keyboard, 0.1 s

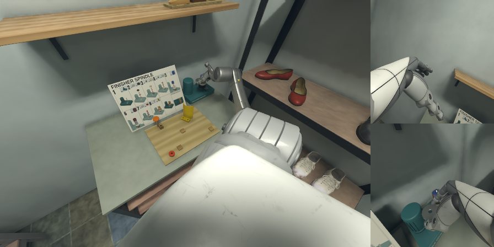R 101 489 790, -64 70 31, 45 1 89, 29, tips 13 18 134, 16 77 135, 7 49 68, -12 46 60. L -424 112 110, 8 43 90, 95 23 -20, 104, tips 9 10 133, 25 -112 135, 6 -113 135, -11 -113 131. Base. Head -53 50. Camera 673, 0 77 64, 100 0 0

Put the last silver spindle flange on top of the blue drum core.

R> d8 r2 w22 e1 x16
